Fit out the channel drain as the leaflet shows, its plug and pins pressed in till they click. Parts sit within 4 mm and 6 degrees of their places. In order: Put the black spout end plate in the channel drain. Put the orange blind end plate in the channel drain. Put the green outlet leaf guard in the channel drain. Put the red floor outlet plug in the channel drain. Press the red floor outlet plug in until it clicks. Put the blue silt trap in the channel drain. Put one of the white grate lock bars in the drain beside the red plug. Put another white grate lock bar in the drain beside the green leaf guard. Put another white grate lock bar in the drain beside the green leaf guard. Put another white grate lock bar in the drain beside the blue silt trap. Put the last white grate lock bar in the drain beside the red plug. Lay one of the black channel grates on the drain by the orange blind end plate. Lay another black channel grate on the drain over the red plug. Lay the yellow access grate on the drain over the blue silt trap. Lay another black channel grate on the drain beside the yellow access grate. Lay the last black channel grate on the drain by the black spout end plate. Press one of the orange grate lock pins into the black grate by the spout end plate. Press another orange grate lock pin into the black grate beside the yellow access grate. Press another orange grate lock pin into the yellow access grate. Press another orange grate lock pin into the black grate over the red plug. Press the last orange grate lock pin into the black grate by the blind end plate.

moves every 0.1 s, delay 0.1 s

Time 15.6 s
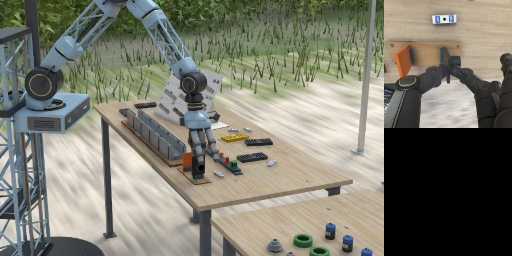C517 R502708824505599487538486408000t500489675i530603673m500512677r470600674e430557873

R490457524500500499500r500497501
R484462540500500499500i500496502r500496502
R479473552500500498500i500496502r500497501
R476483556
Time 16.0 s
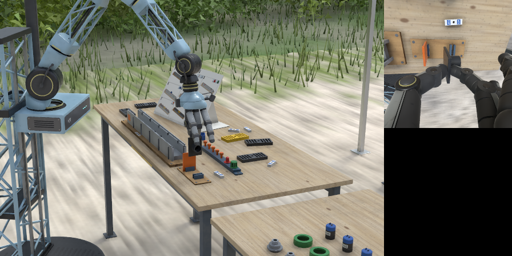C517 R497691838508599487537485408000t500489675i530597675m500512677r470596676e413544882

R475491558500500499500
R475493559
R476498557501499499500
R478503552501499499500
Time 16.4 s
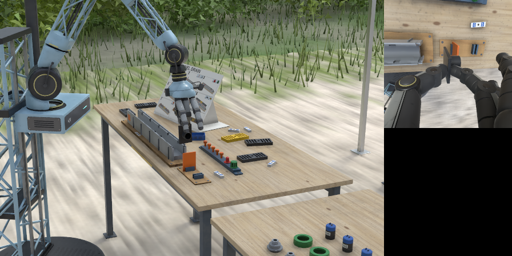C517 R487688861511599487537484408000t500489675i530596676m500512677r470594676e401538892

R484511536
R491515521
R497512507
hold
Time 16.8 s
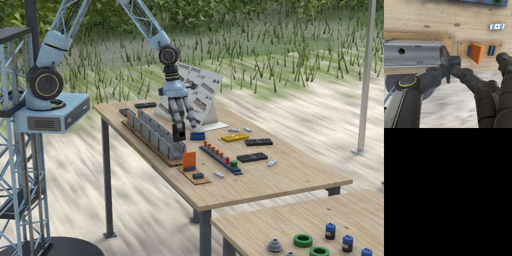C517 R482692871511599487537484409000t500489675i530595676m500512677r470594676e399537896

R499500500
hold
hold
R500501500
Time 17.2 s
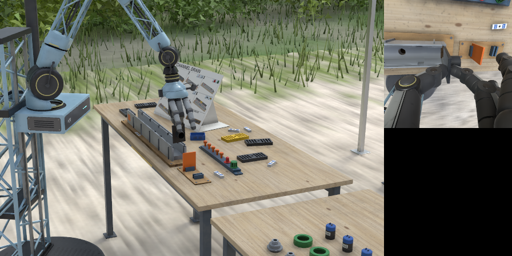C517 R482693871511599488537484409000t500489675i530595676m500512677r470594676e399538896

R499503499501501499500
R498505499
R498505499
R499505500
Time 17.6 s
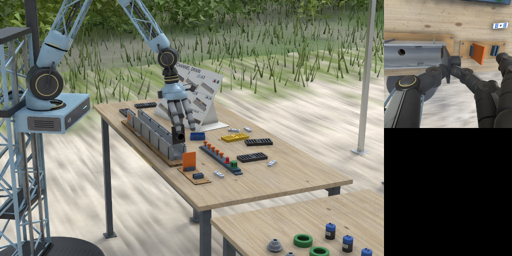C517 R481694871511599488536485408000t500489675i530595676m500512677r470594676e400538895

R500506500
R500506500
R500505500
R500504500
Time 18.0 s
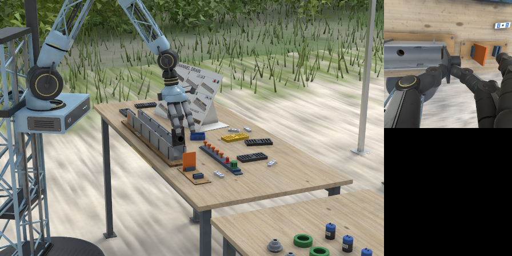C517 R481696871511599488536485408000t500489675i530595676m500512677r470594676e401539896

R499503500
R499502500
R498501501
R499501501
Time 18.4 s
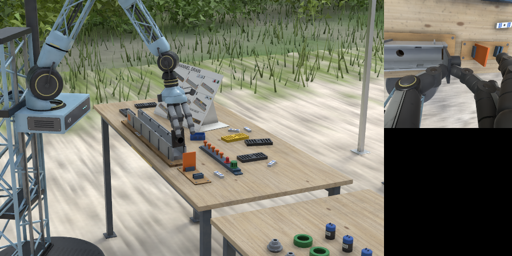C517 R481698871511599488536485408000t500489675i530595676m500512677r470594676e402539896

R500502501
R501503501500500502500
R501504501
R502505501499500502500
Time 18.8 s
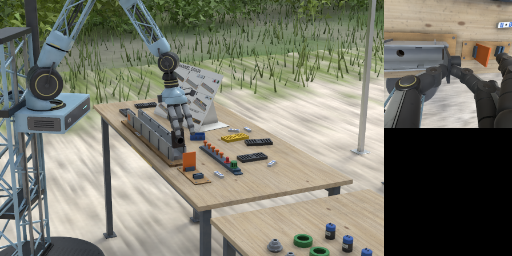C517 R481699872510599488537485408000t500489675i530595676m500512677r470594676e403540896

R502504500499500502500
hold
R500500500
hold
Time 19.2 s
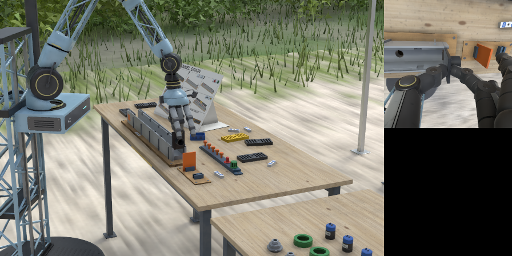C517 R482700872508599487537485408000t500489675i530595676m500512677r470594676e406541897

hold
R500510500
R500521500500500501500
R501527500
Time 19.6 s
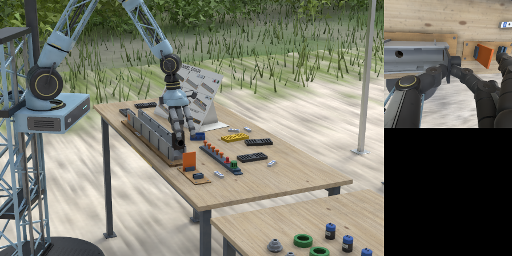C517 R481702872508599487537485408000t500489675i530595676m500512677r470594676e406541898

R502525500499500501500
R500519500
R500513500
R500507500
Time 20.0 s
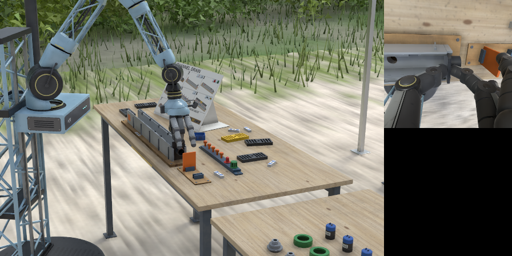C517 R482712872507599486537485408000t500489675i530595676m500512677r470594676e415547899

R499502500
R499501500
hold
hold
R500500500
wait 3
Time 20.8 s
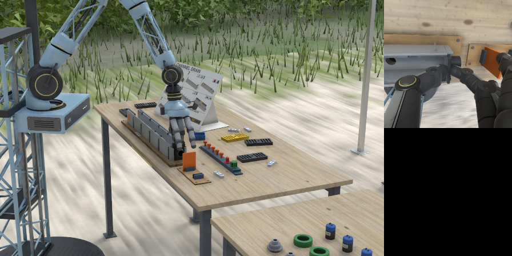C517 R482712872507599486537485408002t500488675i530595676m500513678r470594676e416548899

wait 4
Rt500515493m500476488
R500501500t500504498m500493497
Rt500499500m500500501
Rm500501500
Rt500499500
R500499500t500499500m500500499
R499491500t500497500m500502499
R500482498t500491500i500511494m500507500r500511494
R504477489t500487500i500517491m500511500r500520489
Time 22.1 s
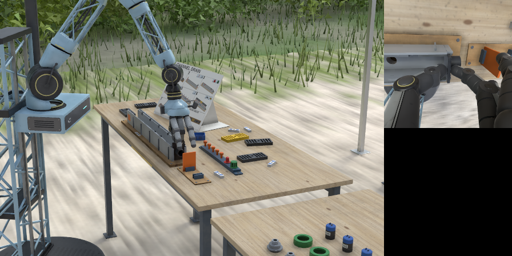C517 R482709872507599486537485408008t500484675i530597675m500516677r470596675e413546899

R509478477t500488501i500520487m500510501r500520489
R516486462501500501500i500515490m500506500r500515490
R520495452t500496500m500502500r500512491
R522502448i500507494r500509493
